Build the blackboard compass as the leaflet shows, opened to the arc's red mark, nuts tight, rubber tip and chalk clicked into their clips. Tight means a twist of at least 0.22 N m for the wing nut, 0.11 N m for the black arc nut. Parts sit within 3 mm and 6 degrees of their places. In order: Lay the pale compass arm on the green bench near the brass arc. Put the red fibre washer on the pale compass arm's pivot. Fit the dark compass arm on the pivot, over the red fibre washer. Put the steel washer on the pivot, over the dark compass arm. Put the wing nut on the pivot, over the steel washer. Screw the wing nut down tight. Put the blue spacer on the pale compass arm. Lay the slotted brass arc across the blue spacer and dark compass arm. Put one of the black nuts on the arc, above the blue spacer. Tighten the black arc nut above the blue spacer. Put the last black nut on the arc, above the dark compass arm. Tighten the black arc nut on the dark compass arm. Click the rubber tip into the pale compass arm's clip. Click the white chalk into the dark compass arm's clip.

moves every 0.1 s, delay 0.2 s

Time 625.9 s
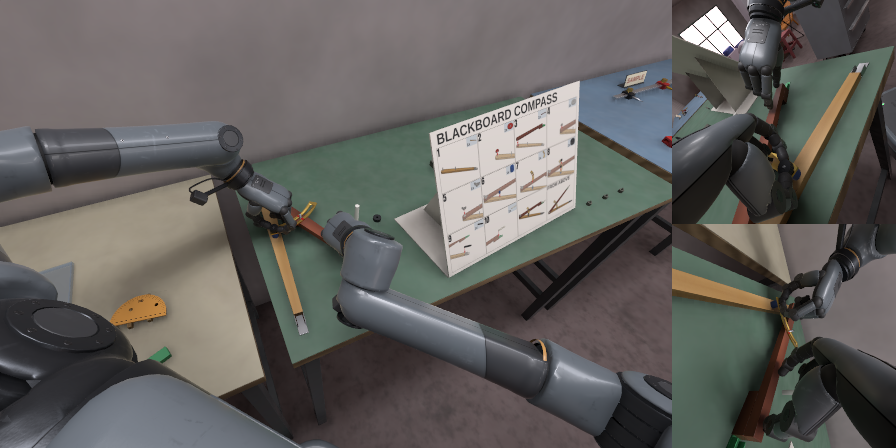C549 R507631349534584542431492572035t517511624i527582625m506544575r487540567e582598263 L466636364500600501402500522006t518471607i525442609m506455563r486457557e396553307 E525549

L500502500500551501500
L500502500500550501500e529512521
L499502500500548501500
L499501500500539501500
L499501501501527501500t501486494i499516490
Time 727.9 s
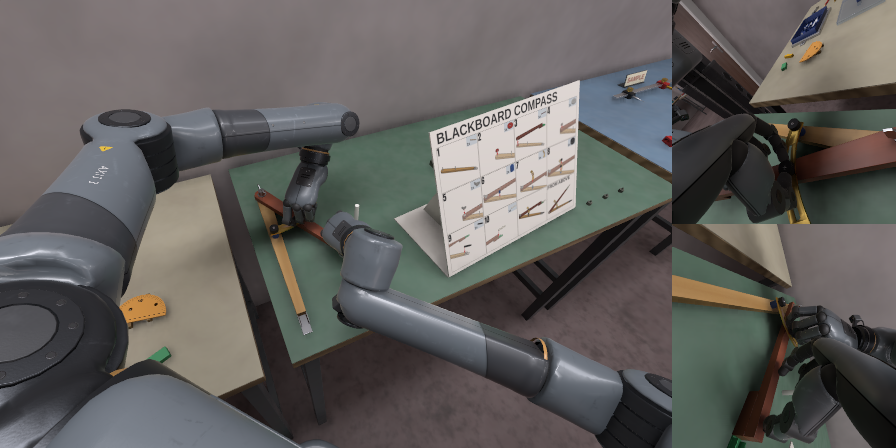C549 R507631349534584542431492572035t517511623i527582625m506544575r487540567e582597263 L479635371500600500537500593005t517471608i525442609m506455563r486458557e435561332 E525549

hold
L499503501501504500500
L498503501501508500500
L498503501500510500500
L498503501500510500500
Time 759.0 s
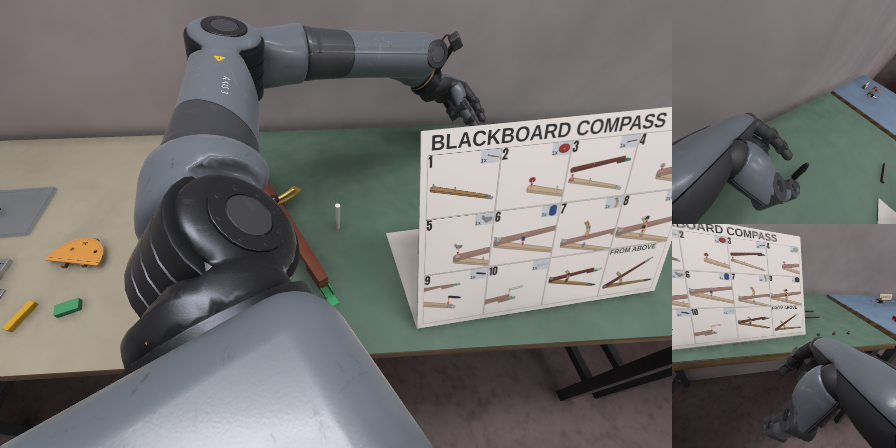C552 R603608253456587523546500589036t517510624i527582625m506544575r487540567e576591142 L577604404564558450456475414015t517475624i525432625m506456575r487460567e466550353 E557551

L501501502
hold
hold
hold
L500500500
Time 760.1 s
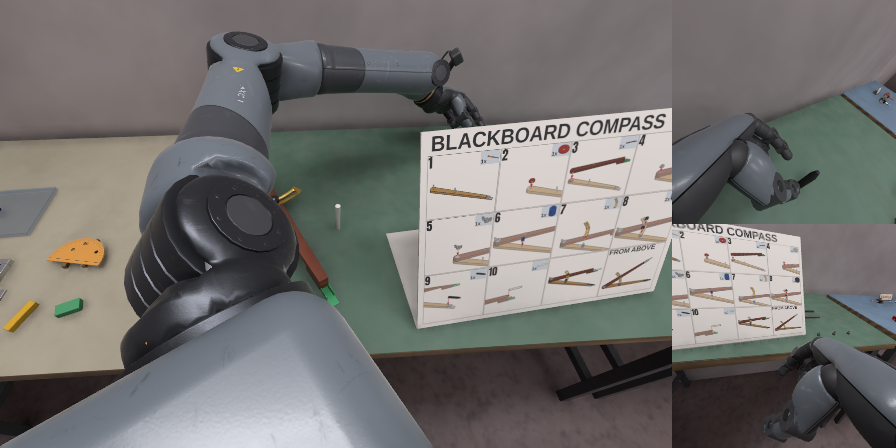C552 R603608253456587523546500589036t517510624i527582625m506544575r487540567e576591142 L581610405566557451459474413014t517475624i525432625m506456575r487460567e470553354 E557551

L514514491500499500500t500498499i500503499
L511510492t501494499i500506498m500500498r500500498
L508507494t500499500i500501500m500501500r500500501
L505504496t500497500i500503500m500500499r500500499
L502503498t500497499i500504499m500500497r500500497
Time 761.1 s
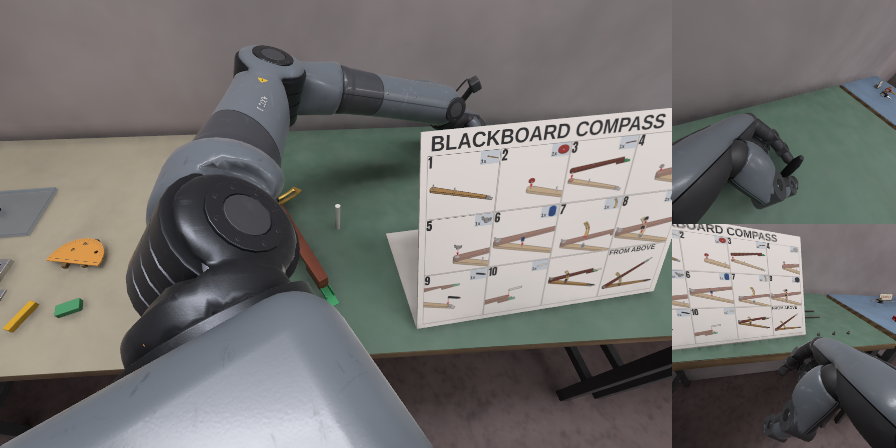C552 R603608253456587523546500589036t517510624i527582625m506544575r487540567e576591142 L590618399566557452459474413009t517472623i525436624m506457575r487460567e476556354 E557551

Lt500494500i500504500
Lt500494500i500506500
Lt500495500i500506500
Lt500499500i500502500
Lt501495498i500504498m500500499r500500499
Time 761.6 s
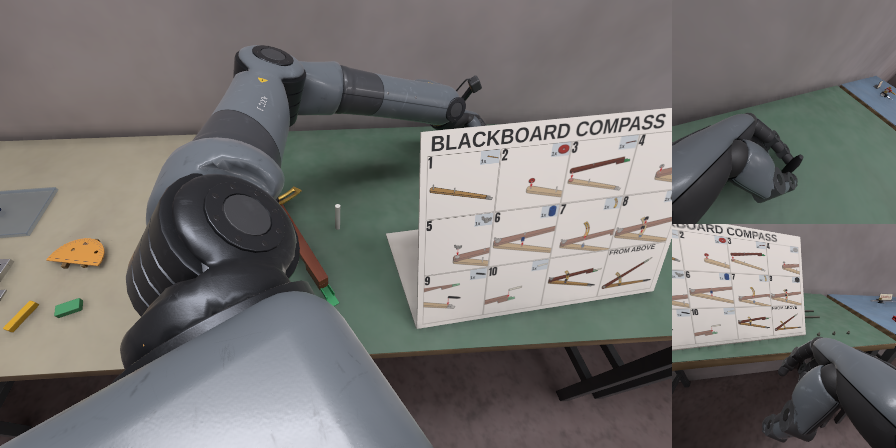C552 R603608253456587523546500589036t517510624i527582625m506544575r487540567e576591142 L590618399566557452459474413001t517466624i525440625m506456575r487460567e476556354 E557551

Lt501493497i500506497m500500497r500500497
L500499500
L500497500t501493498i500508498m500500497r500500497
L500494500m500500497r500500497
L500490500m500500497r500500497
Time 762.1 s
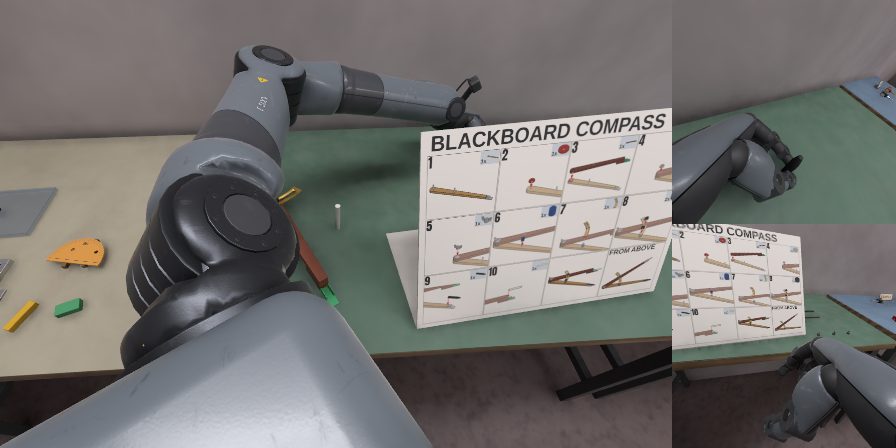C552 R603608253456587523546500589036t517510624i527582625m506544575r487540567e576591142 L590618399566557452459474413000t517464623i525442625m506456573r487460564e475556354 E557551

L500485500m500500497r500500497
L500480500
L499480500m500500497r500499498
L500483500
L500490500
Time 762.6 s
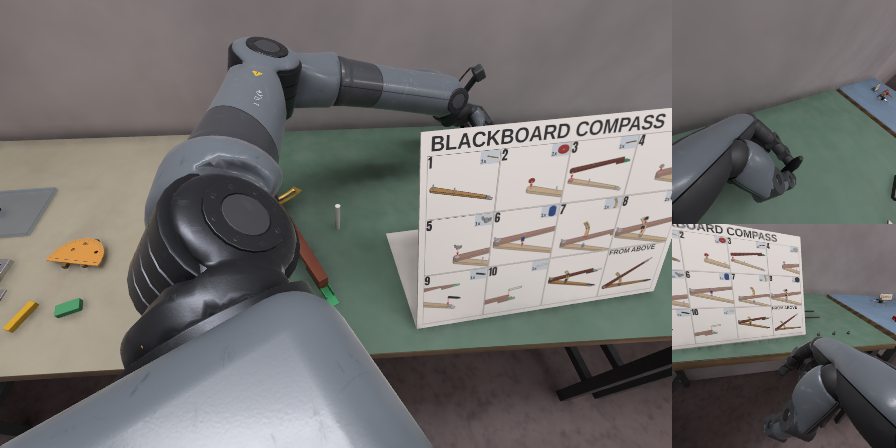C552 R603608253456587523546500589036t517510624i527582625m506544575r487540567e576591142 L590611399566557452459474412000t516465623i524442625m506456568r487460560e474552354 E557551

Lm500499498r500499499
L500500500
hold
hold
hold
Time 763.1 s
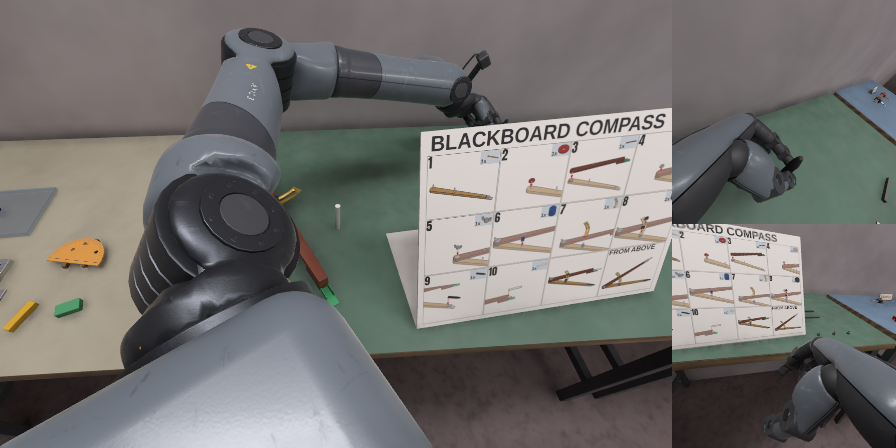C552 R603608253456587523546500589036t517510624i527582625m506544575r487540567e576591142 L590607399566557452459474412000t516465623i524442625m506455565r487458558e473551354 E557551

hold
L499499499
hold
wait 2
R500495500 L500494500
R499488500 L500487500
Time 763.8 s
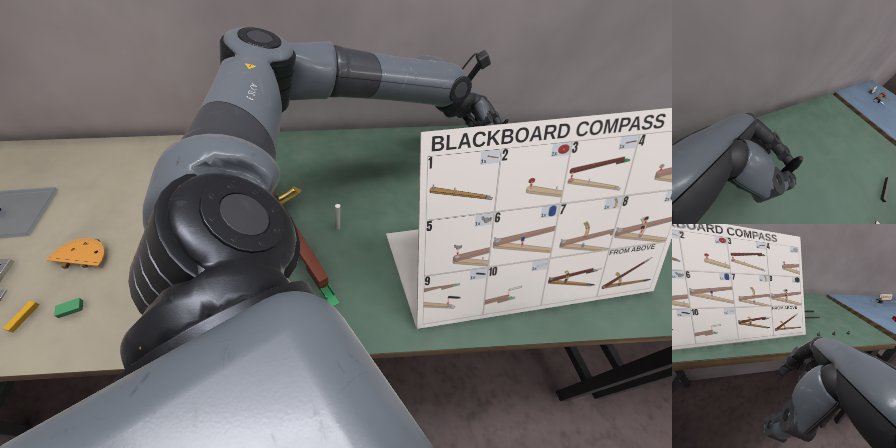C552 R603608253456587523546500589036t517510624i527582625m506544575r487540567e576591142 L590607399566557452459474413000t516465623i524442625m506455565r487458558e473551354 E557551

R499480500 L500477500e498487499
R500474500 L500471500
R501471499 L500467500
R500472500 L500469499
R499478500 L500475500
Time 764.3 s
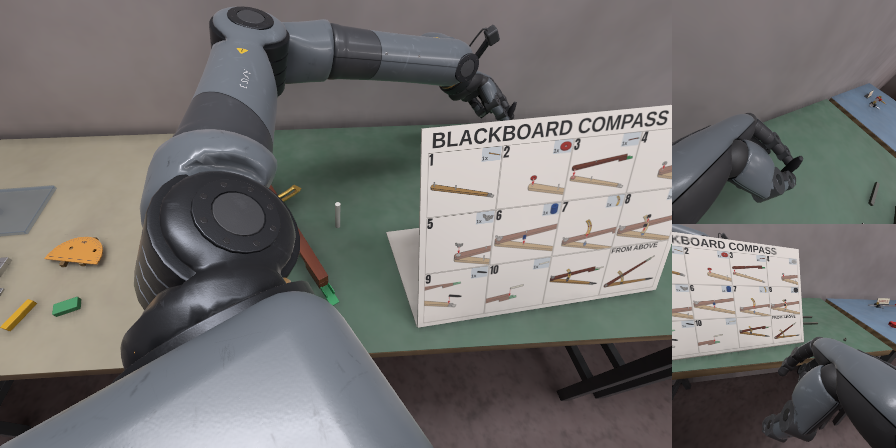C552 R603597253456587523546500589036t517510624i527582625m506544575r487540567e578589142 L590595399566557452459474412000t516465623i524442625m506455565r487458558e472546354 E557551

R500485500 L500484500
R500492500 L500492500
hold
R500500500 Lt503493498
hold
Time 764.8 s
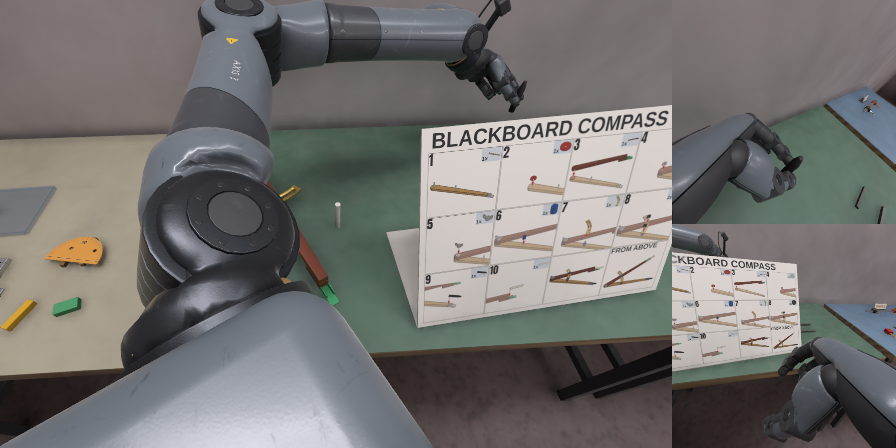C552 R603589253456587523546500589036t517510624i527582625m506544575r487540567e582585144 L590586399566557452459474412000t516465623i524442625m506455565r487458558e470542353 E557551

B499500500
B490500500
B476500500
R497498498500500500500 L497497498 B461500499
B453500498
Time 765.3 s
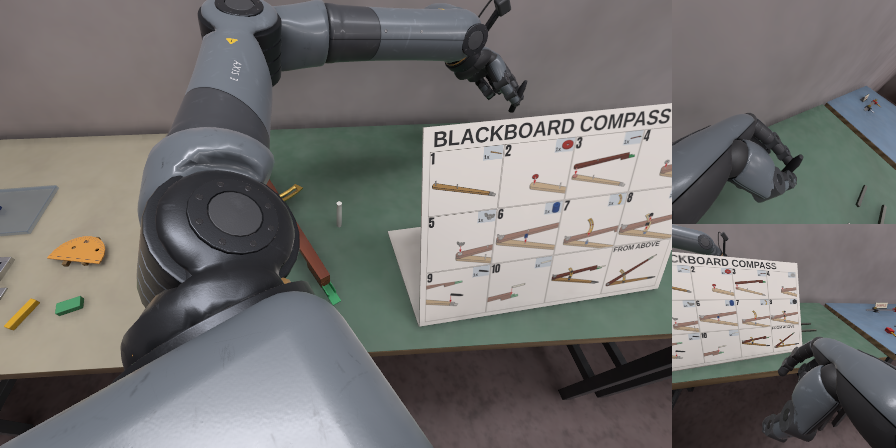C552 R603590253456587523546500589036t517510624i527582625m506544575r487540567e582585144 L589587399566557452459473413000t517465623i524442625m506455565r487458558e470542353 E557551

B454500498
B463500498
B479500499
B493500501
B499500508
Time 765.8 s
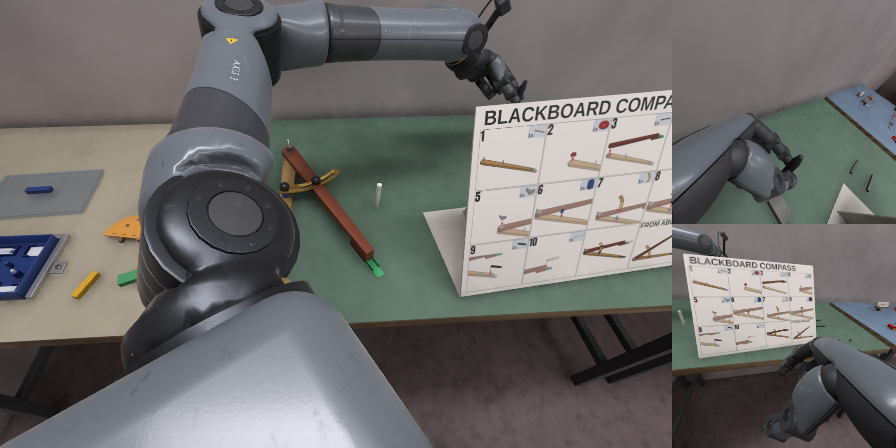C552 R603589253456587523546500589036t517510624i527582625m506544575r487540567e583586145 L590585399567557452459474412000t517465623i524442625m506455565r487458558e471542354 E557551

B497500517
B493500528
R496498500 L495497500 B489500537
B486500544
B485499551
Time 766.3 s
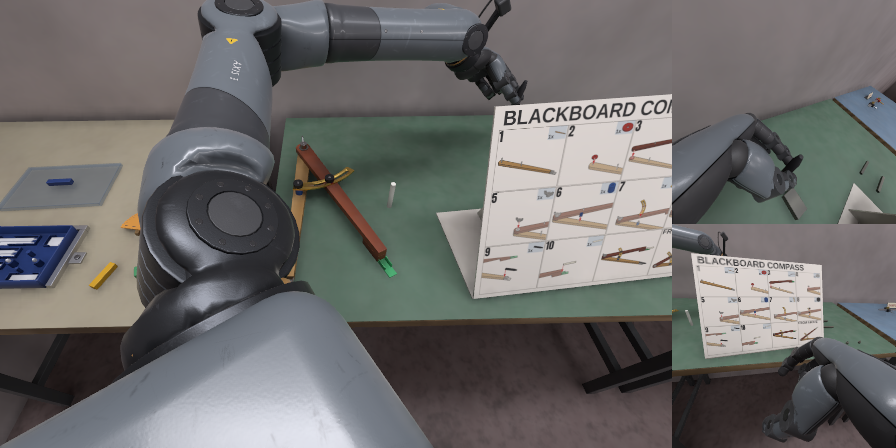C552 R603589253456587523546500589036t517510624i527582625m506544575r487540567e582585144 L590586399566557452459474412000t517465623i524442625m506455565r487458558e470542353 E557551

R500500501500499500500 L500500500 B483499557
B481499562
L498499500 B479499566
B478499572
B477498577
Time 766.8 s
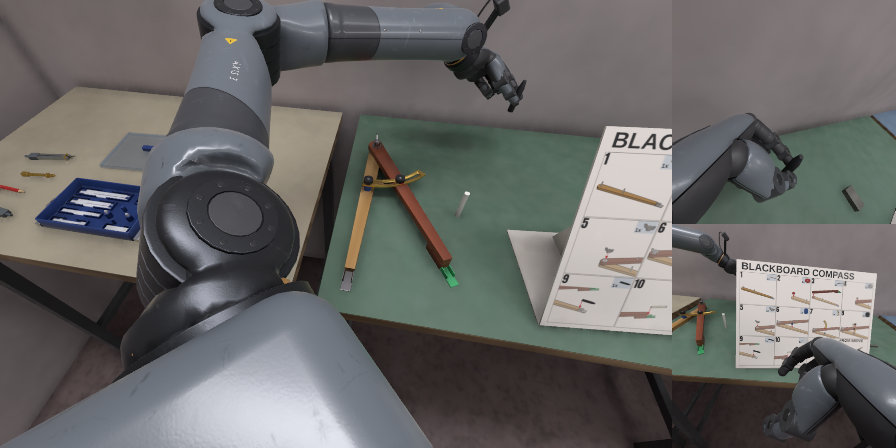C552 R603589253455587522545500589036t517510624i527582625m506544575r487540567e583585144 L589586399566557452459474413000t517465623i524442625m506455565r487458558e470542353 E557551

B476498580
L499500500 B475498581
B475498581
B475498582
B475498581
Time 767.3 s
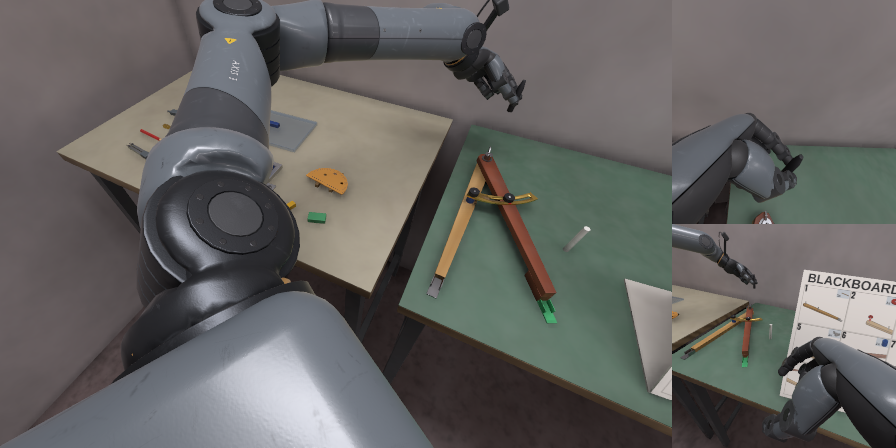C552 R603589253455587522545500589036t517510624i527582625m506544575r487540567e583585144 L589586399566557452459474413000t517465623i524442625m506455565r487458558e470542353 E557551

B476498579
Lt501493499i499508497 B477498576
B478498573
B479498568
B481498563
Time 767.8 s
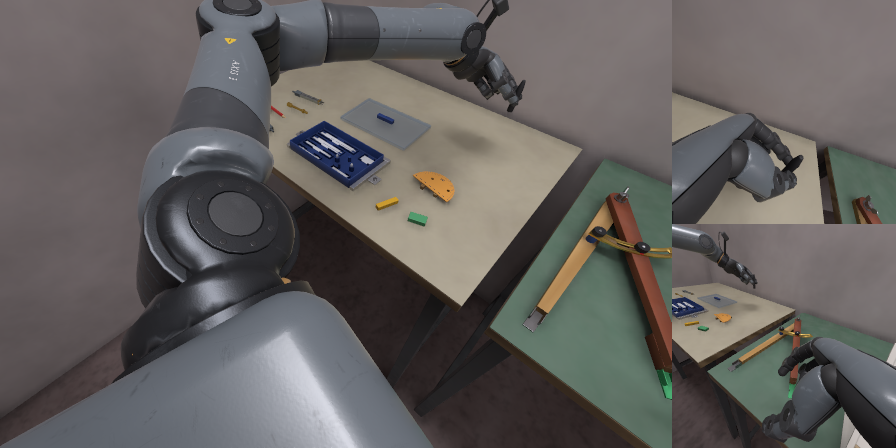C552 R603589253455587522545500589036t517510624i527582625m506544575r487540567e582585142 L589586399566557452459474413000t517465624i524443625m506455565r487458558e475542354 E557551

B482499556
L501500499 B484499549
R501500499 L502500499 B487499543
B490499537
B492499529
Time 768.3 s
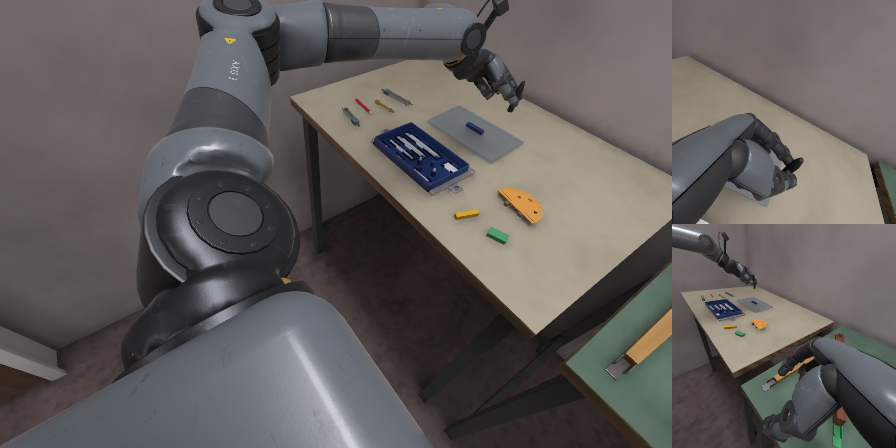C552 R603589253456587522545500589036t517510624i527582625m506544575r487540567e582585143 L589586399567557452459474413000t516465624i524443625m506455565r487458558e473542354 E557551

L501500499 B494499520
R500500499 B497499511
R501500498500501500500 L502499499 B499499499
B500499483
B500499466
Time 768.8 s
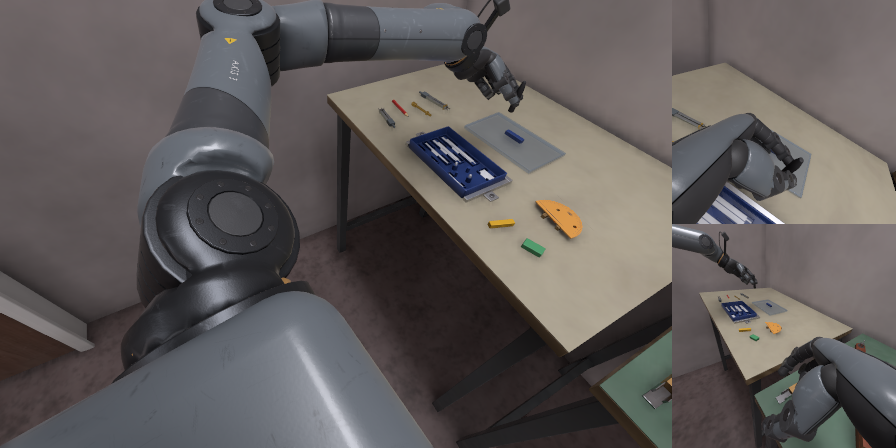C552 R603589253456587522545500589036t517510624i527582625m506544575r487540567e583585144 L590585399567557452459474413000t516465624i524443625m506455565r487458558e470542353 E557551

R500500499 L502500498 B500499458
R500500498 B500499465
B500499483
L497500502
hold
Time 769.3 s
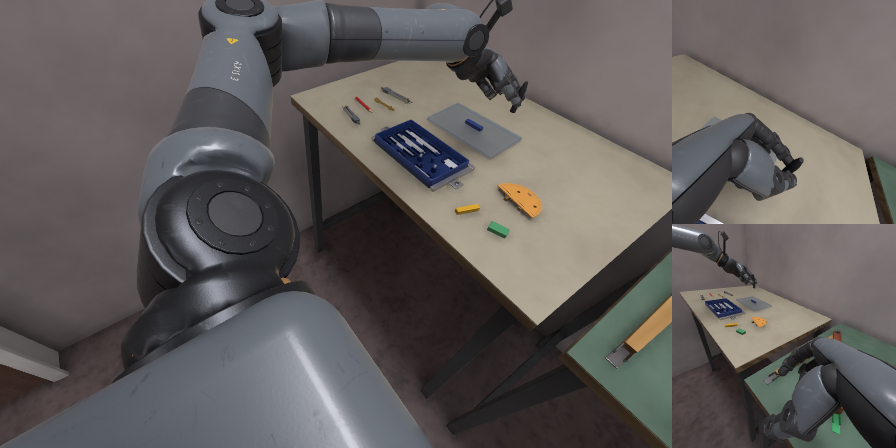C552 R603589253456587523546500589036t517510624i527582625m506544575r487540567e582585144 L590585399566557452459474412000t516465624i524443625m506455565r487458558e470542354 E557551

hold
R500500500
hold
hold
hold
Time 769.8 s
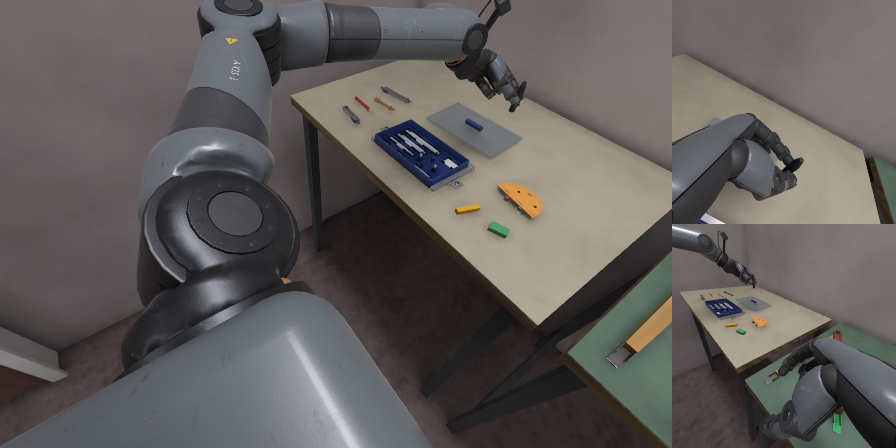C552 R603589253456587523546500589036t517510624i527582625m506544575r487540567e582585144 L590586399566557452459474412000t516465624i524443625m506455565r487458558e470542354 E557551

B500500500 E499500
E486498
E461493
E428488
E396482
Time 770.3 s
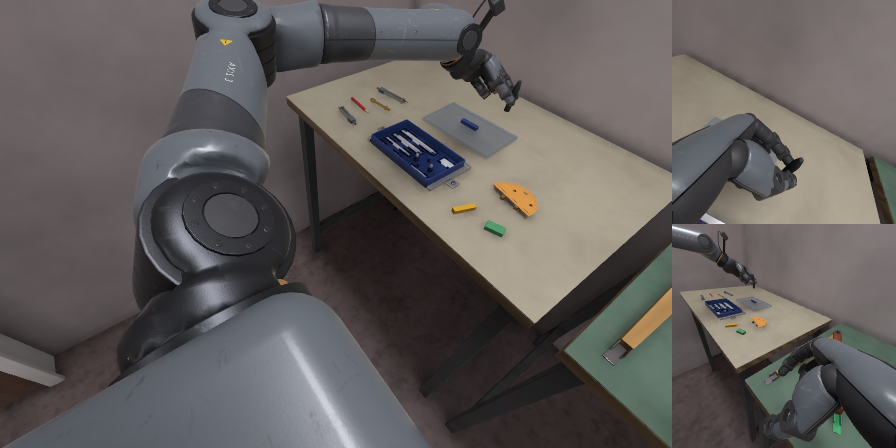C551 R601589258455587520541500591036t517510624i527582625m506544575r487540567e587586148 L580586404569557456464474410000t516465624i524443625m506455565r487458558e463542352 E554551

E370478
E355475
Lt503492498 E353474
E362476
E383480
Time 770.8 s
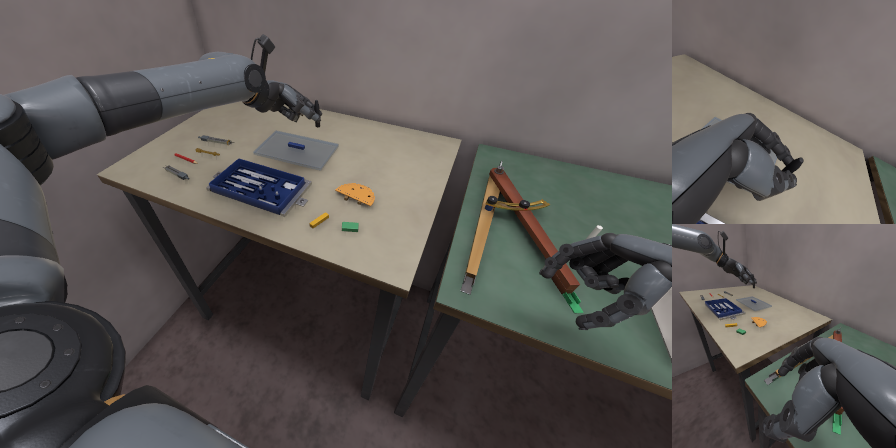C545 R562592315452587488476500597036t517510624i527582625m506544575r487540567e618588219 L456588416582557508527474407000t516465624i524443625m506455565r487458558e396545303 E516544

E414485
E450491
hold
hold
hold
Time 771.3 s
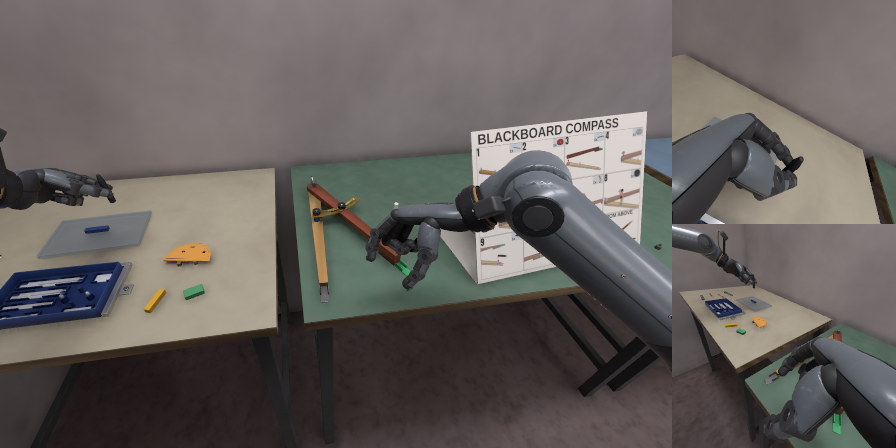C540 R519593333462587468436500577036t517510624i527582625m506544575r487540567e611590271 L379590379570557542564474428000t517465624i524443625m506455565r487458558e374546251 E490540

hold
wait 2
R505500498
R512500495
R522500492
R531499489
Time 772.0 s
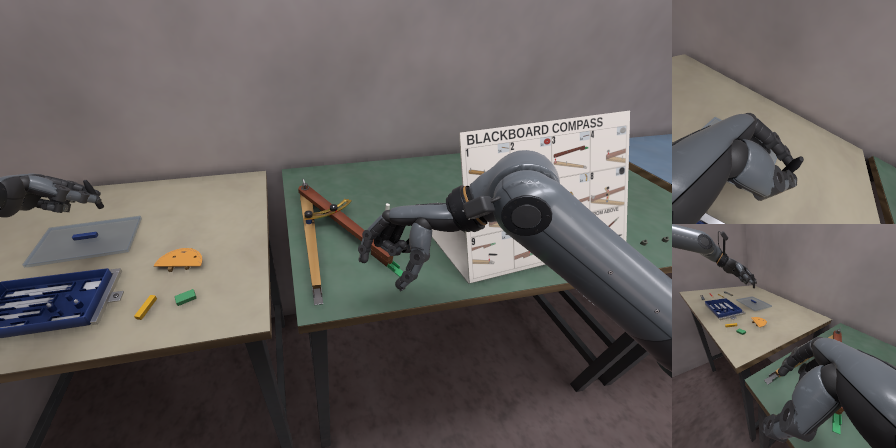C540 R519593333462587468436500577036t517510624i527582625m506544575r487540567e611590270 L378590378570557543565474429000t517465624i524443625m506455565r487458558e374546249 E490539

R539500485
R546500482
R549500481
R549500482
R543500484
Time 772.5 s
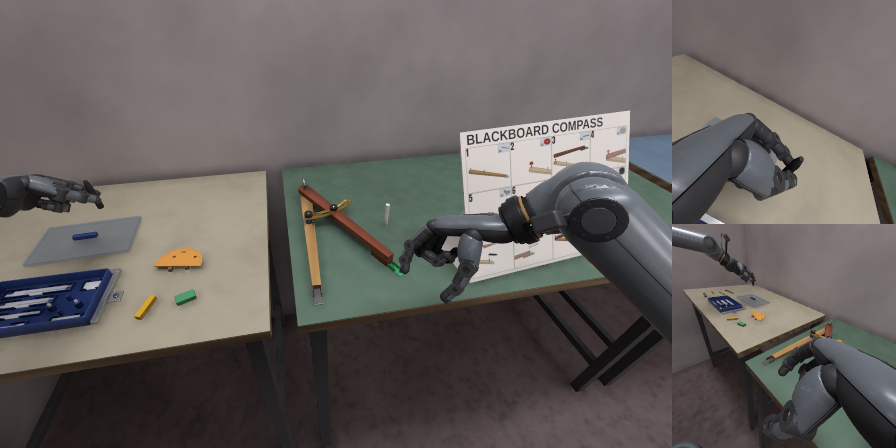C540 R536593326462587468436500577036t517510624i527582625m506544575r487540567e615592256 L378590378570557543565474428000t517465624i524443625m506455565r487458558e374546249 E490539

R535500487
R525500491
R516500494
R508500497
hold
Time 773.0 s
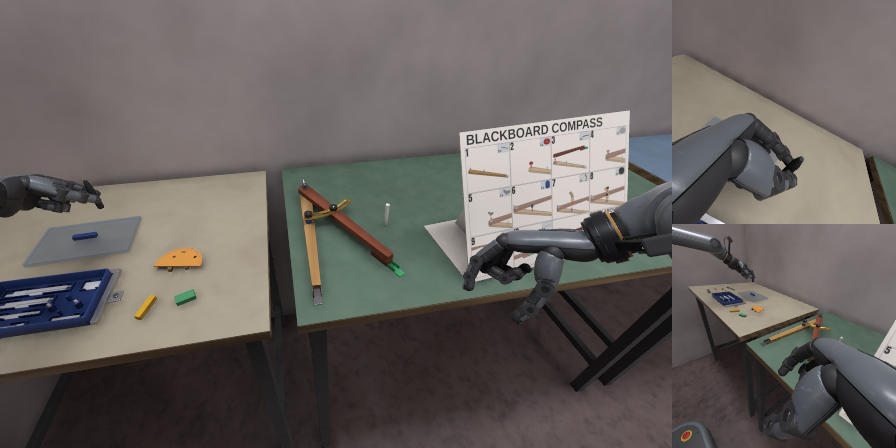C540 R557593318462587468436500577036t517510624i527582625m506544575r487540567e614596241 L378590378570557543565474428000t517465624i524443625m506455565r487458558e374546250 E490539

hold
hold
L505501499500502502500
L511502498500505505500
L520503496500509508500
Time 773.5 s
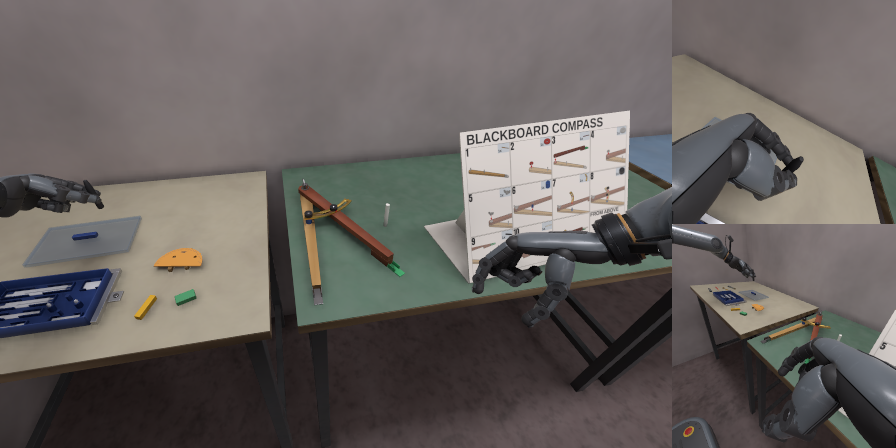C540 R559593318462587468436500577036t517510624i527582625m506544575r487540567e614596240 L379590377570558542564475428000t517465624i524443625m506455565r487458558e374546249 E490539

L529505494500513511500
L537507493500517514500
L543508492500519516500
L546508491500520517500
L547509491499521518500
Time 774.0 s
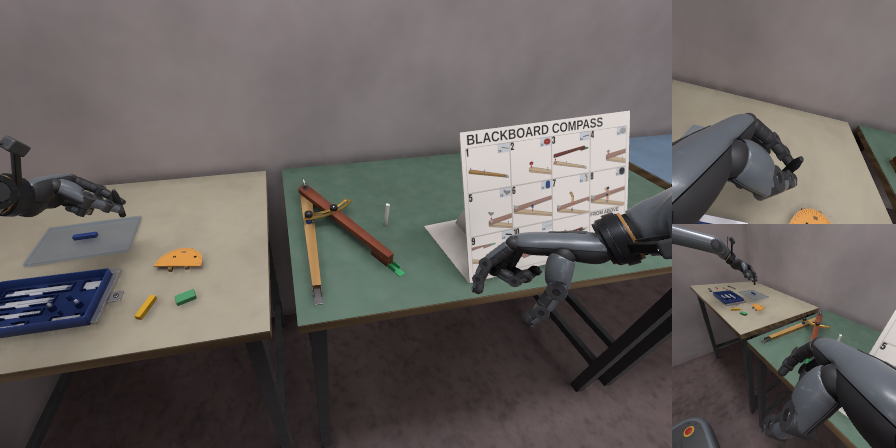C540 R559593318462587468436500577036t517510624i527582625m506544575r487540567e614596240 L395594374564573525548487413000t517465624i524443625m506455565r487458558e374546250 E490539

L547509491499521518500t501492498i499506498e504497511
L547509491500521517500e505496513
L547509491500520517500
L548509490500520517500
R500499500 L547509490501520517500
